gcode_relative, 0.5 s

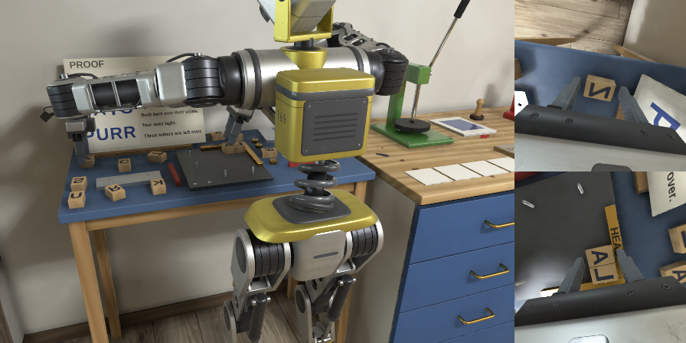R 421 68 61, 0 34 -94, 100 0 0, 56. L 464 514 32, 0 0 -100, 100 -8 0, 66. Base. Camera -779 378 490, 87 -29 -41, -32 -95 1

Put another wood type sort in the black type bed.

T1 G91 G1 X2.3 Y-26.9 Z0.0 A-2.5 B0.1 C-5.0 S65.8
T2 G91 G1 X-0.1 Y0.2 Z-0.4 A-0.4 B-0.2 C0.0 S49.2
